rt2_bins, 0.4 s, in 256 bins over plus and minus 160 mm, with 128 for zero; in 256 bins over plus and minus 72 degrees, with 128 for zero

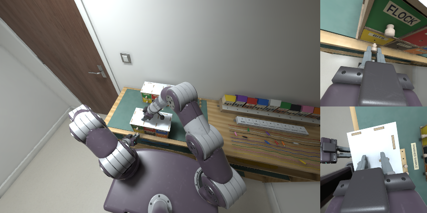R 392 216 176, 1 52 -86, 100 -1 1, 40. L 280 259 48, 71 -19 -68, -1 -97 26, 16. Base. Camera 11 16 869, 58 12 -81, 20 -98 0

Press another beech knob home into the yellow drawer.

0 128 128 128 128 128 128 146 134 126 122 128 128 128 255 128 128 128
